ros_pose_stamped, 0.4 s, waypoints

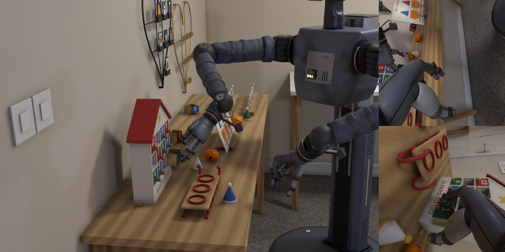R 634 -146 88, 47 -48 -74, 72 69 1, 72, tips 15 3 124, 24 90 126, 7 90 125, -10 41 64, -22 39 57. L 517 196 36, 40 -12 -91, 29 96 0, 72, tips 15 -3 124, 24 -90 126, 6 -90 126, -10 -40 66, -21 -39 59. Base. Camera 1548 1163 667, -55 -78 -29, -81 59 -4
right_pose: {position: {x: 0.6344, y: -0.1457, z: 0.0884}, orientation: {x: 0.365, y: 0.857, z: -0.138, w: 0.335}}
right_gripper: {position: 0.0717}
right_thumb: {thumb_x: 0.0154, thumb_y: 0.0032, thumb_z: 0.1244}
right_index: {index_x: 0.0239, index_y: 0.0898, index_z: 0.1258}
right_middle: {middle_x: 0.0066, middle_y: 0.0901, middle_z: 0.1251}
right_ring: {ring_x: -0.0098, ring_y: 0.0408, ring_z: 0.0641}
right_little: {little_x: -0.0216, little_y: 0.0390, little_z: 0.0572}
left_pose: {position: {x: 0.5171, y: 0.1960, z: 0.0363}, orientation: {x: 0.142, y: 0.966, z: -0.029, w: 0.214}}
left_gripper: {position: 0.0720}
left_thumb: {thumb_x: 0.0149, thumb_y: -0.0032, thumb_z: 0.1245}
left_index: {index_x: 0.0238, index_y: -0.0900, index_z: 0.1255}
left_middle: {middle_x: 0.0060, middle_y: -0.0903, middle_z: 0.1256}
left_ring: {ring_x: -0.0097, ring_y: -0.0399, ring_z: 0.0660}
left_little: {little_x: -0.0210, little_y: -0.0391, little_z: 0.0594}
base: {forward: 0.0000, left: 0.0000, turn_left: 0.000}

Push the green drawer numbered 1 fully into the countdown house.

right_pose: {position: {x: 0.6568, y: -0.1784, z: 0.0892}, orientation: {x: 0.364, y: 0.855, z: -0.142, w: 0.341}}
right_gripper: {position: 0.0721}
right_thumb: {thumb_x: 0.0154, thumb_y: 0.0033, thumb_z: 0.1241}
right_index: {index_x: 0.0239, index_y: 0.0900, index_z: 0.1258}
right_middle: {middle_x: 0.0065, middle_y: 0.0899, middle_z: 0.1259}
right_ring: {ring_x: -0.0098, ring_y: 0.0406, ring_z: 0.0658}
right_little: {little_x: -0.0211, little_y: 0.0391, little_z: 0.0590}
left_pose: {position: {x: 0.5172, y: 0.1961, z: 0.0363}, orientation: {x: 0.142, y: 0.966, z: -0.029, w: 0.214}}
left_gripper: {position: 0.0724}
left_thumb: {thumb_x: 0.0149, thumb_y: -0.0033, thumb_z: 0.1245}
left_index: {index_x: 0.0237, index_y: -0.0902, index_z: 0.1255}
left_middle: {middle_x: 0.0059, middle_y: -0.0905, middle_z: 0.1256}
left_little: {little_x: -0.0216, little_y: -0.0391, little_z: 0.0596}
